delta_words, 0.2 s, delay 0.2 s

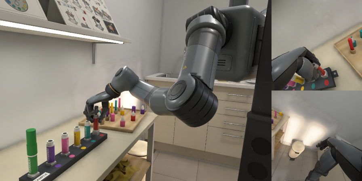R 446 76 1306, 0 100 0, -70 0 71, 96, tips 17 -13 122, 29 106 123, 6 107 125, -18 107 121. L -153 270 766, -9 99 5, 99 10 -12, 12, tips 17 -31 123, 25 -59 125, 6 -60 124, -14 -42 57. Base. Camera 358, 1 18 98, 100 -4 0

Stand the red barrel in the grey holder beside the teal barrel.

R right 0 L down 6 tipaway 0 close 12t503480493i499512495m500508496r500500500 B500500500
